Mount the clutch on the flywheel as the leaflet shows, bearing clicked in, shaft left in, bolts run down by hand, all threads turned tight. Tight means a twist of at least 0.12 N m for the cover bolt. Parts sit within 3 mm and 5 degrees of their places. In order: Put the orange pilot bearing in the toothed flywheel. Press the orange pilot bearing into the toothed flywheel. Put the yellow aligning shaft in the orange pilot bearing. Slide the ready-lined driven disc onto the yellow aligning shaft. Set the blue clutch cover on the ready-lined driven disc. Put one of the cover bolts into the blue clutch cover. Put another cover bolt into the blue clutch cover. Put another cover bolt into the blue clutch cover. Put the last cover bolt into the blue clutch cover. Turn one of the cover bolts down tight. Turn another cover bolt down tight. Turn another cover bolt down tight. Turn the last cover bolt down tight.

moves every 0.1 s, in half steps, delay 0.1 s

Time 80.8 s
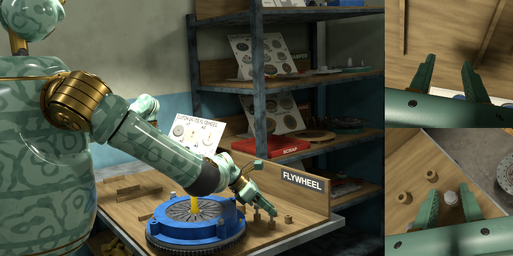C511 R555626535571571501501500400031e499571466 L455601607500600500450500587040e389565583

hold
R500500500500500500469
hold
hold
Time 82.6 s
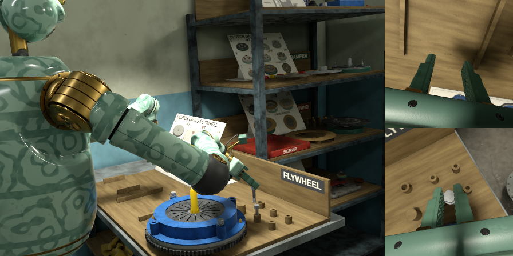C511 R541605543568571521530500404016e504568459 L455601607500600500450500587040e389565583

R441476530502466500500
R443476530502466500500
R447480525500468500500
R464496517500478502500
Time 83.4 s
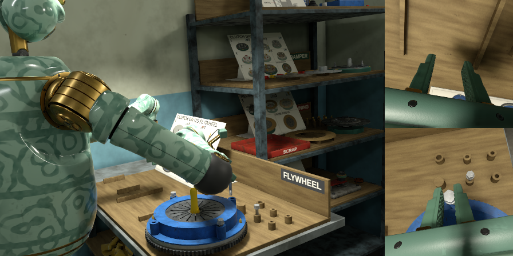C511 R525601551557571542559500420016e505566456 L455601607500600500450500587040e389565583

hold
hold
R500498500
R500496500
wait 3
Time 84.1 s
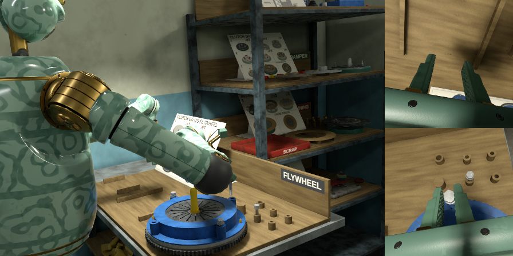C511 R525601551557571542559500419016e505566456 L455601607500600500450500587040e389565583

R500508500
R502516500
R500522498
R498526498
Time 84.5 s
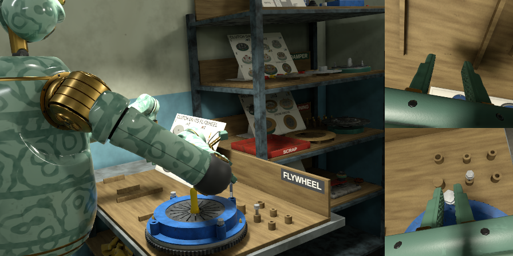C511 R525604551557571542559500419016e505567456 L455601607500600500450500587040e389565583

R498534500
R498542500
R498538498
R498528498
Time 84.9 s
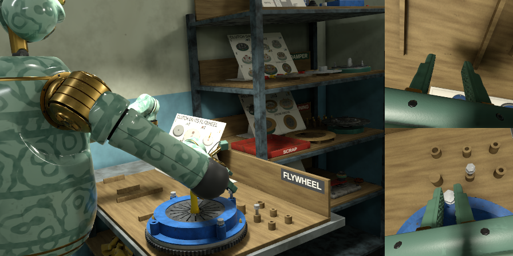C511 R525612551557571542559500419016e503569456 L455601607500600500450500587040e389565583

R498514498
hold
hold
R500500498500500500512
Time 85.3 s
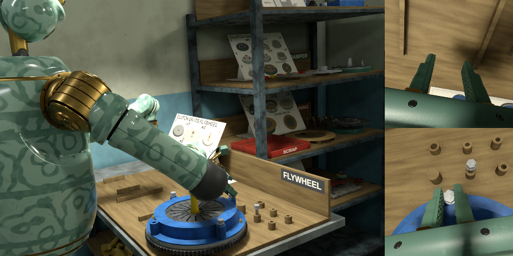C511 R525615551557571542559500420016e503570456 L455601607500600500450500587040e389565583

hold
hold
hold
R500490500
R502476500500498500500
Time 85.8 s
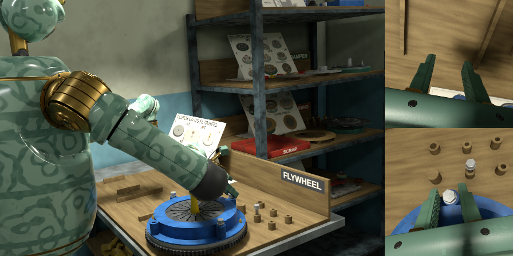C511 R525615551557571542559500420028e503570456 L455601607500600500450500587040e389565583

R512474500498492502503
R531482502495482505500
R543492502491474507500
R551498503489470509500
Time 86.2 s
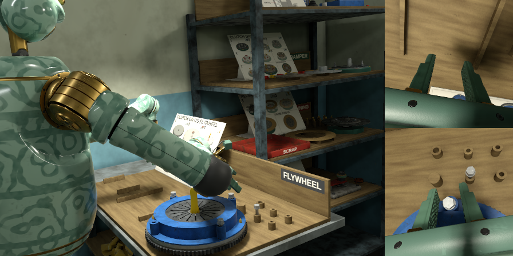C511 R530610551551573545567499426031e507564454 L455601607500600500450500587040e389565583

R551506503491470509500
R549514502491470509500
R544524500493472507500
R534536500495478507500
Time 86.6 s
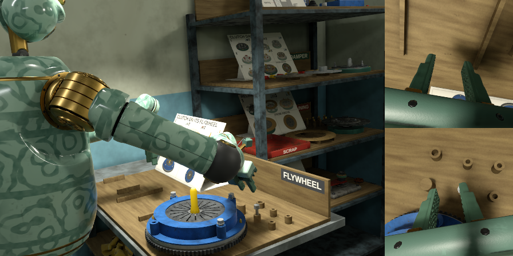C511 R541613552535580549582500443031e511558455 L455601607500600500450500587040e389565583

R522534499497486504500
R508516499
hold
hold
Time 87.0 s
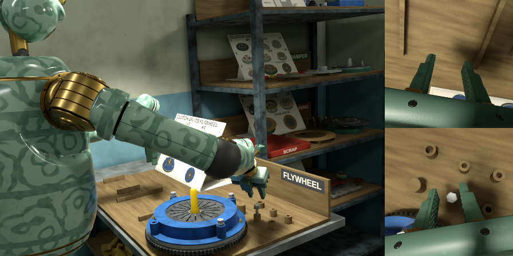C511 R545618552528582550587501450031e511558456 L455601607500600500450500587040e389565583

hold
R500520500
R500538502
R498536502
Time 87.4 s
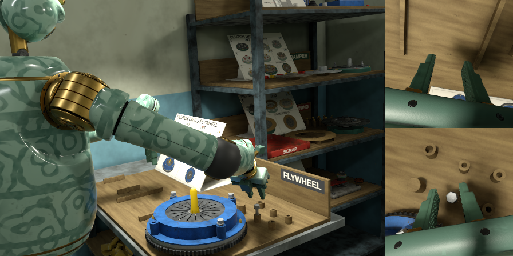C511 R545621552529582550587501450031e509559458 L455601607500600500450500587040e389565583

R498524500
R500510498
R500502498
hold
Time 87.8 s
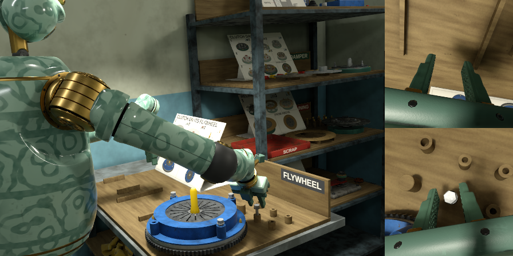C511 R545626552529582550587500450031e509561458 L455601607500600500450500587040e389565583

R498498500500500500469
R498498500
hold
hold
hold
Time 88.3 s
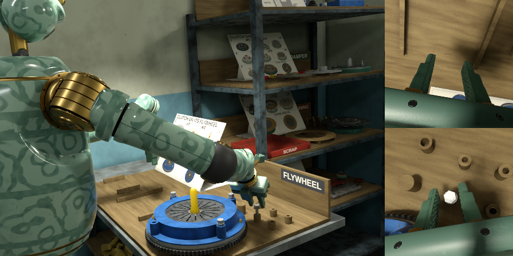C511 R545626552529582550587500450016e509561458 L455601607500600500450500587040e389565583

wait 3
R500494500 L500494500
R500480500e498480502 L500480500e490468513
R500462500e496460503 L500462498e483440522
R498448500e496452501 L498450498e485428522
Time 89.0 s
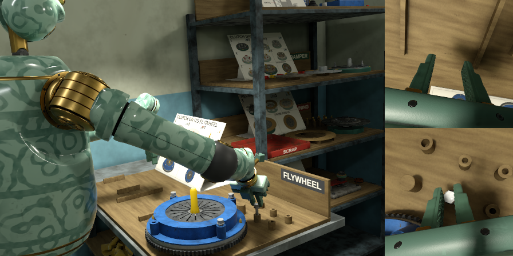C511 R545624552529582550587501450016e509559458 L455599608500600500450500587040e388562585

R498452498e496458501 L498454498e488436516
R500456500e496458501 L500456500e489440511
R500464500e494462503 L500464498e491444509
R500468500e493464505 L500468500e493444507
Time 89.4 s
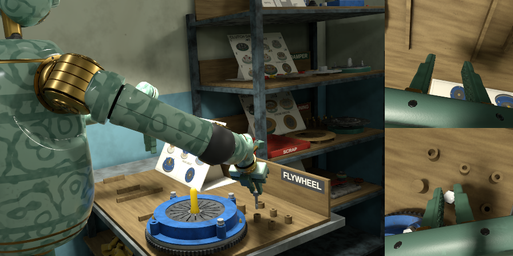C511 R545613552529582550587500450016e508547459 L455587607500600500450500587040e386544589

R498484498e491474505 L498482500e492458503
L498494500e494480503
R500500498 Le496496503
hold
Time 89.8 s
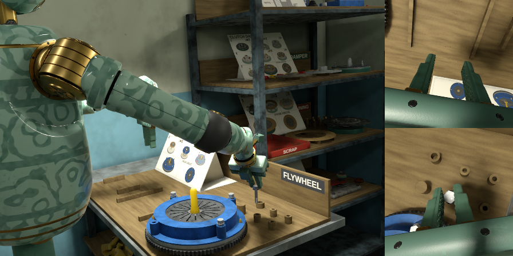C511 R545610552529582550587500450016e506544460 L455584607500600500450500587040e385538589

hold
R496492499
R483474494500496500500
R470450488500492500500
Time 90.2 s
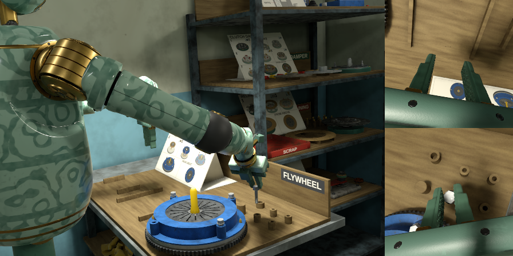C511 R544609552528582550587501450016e507543457 L455584608500600500450500587040e385538590

R459428479500490500500
R446414475500488500500
R438418474498486500500
R432428471498484500500
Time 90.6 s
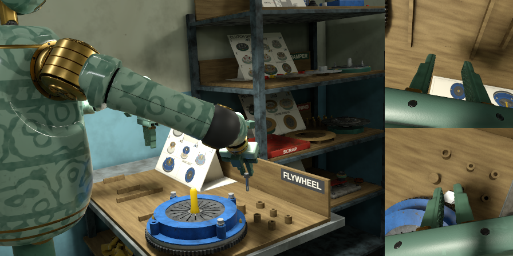C511 R534593547525581553590500457016e512536447 L455584607500600500450500587040e385538590

R421450466500482502500
R410470461500480502500
R403488456498478500500
R397496455498476500500
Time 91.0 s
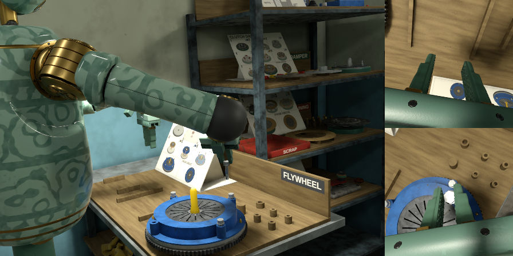C511 R519584541518581555595500468016e512533439 L455584607500600500450500587040e385538590

R395500455500476502500
R397500453500476502500
R397502455498476502500
R397508455498478500500
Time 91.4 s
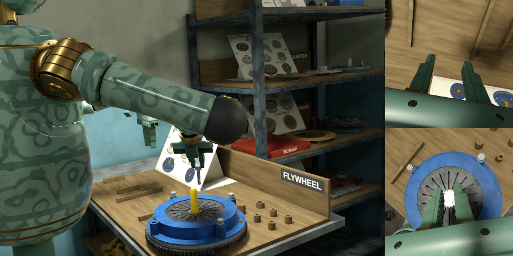C511 R493583530507582557599500488016e511533429 L455584607500600500450500587040e385538590

R403524456500478500500
R410542459500480500500
R416556463500482502500
R427562467500482502500
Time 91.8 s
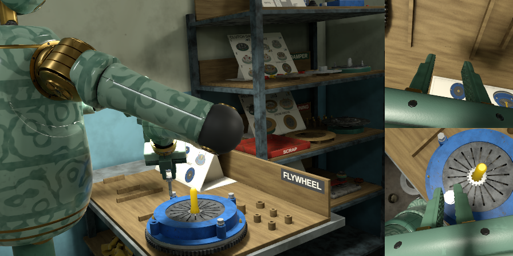C511 R473591520498582557600500504016e507539426 L455584607500600500450500587040e385538590

R451552478500488500500
R476538489
R491520495
R498506498
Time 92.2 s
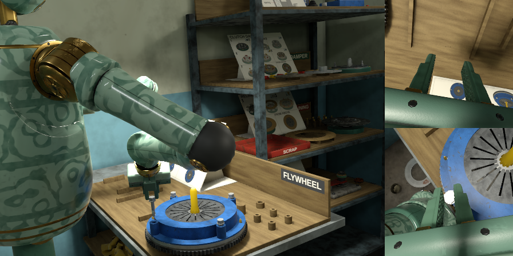C511 R464601517494582557599500510016e505544425 L455584607500600500450500587040e385538590

hold
hold
R500506500
R502516502
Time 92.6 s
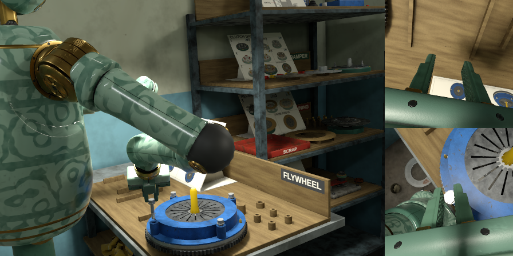C511 R464602517494582557599500510016e504544425 L455584607500600500450500587040e385538590

R502522502
R500526500
R498534498
R498540498
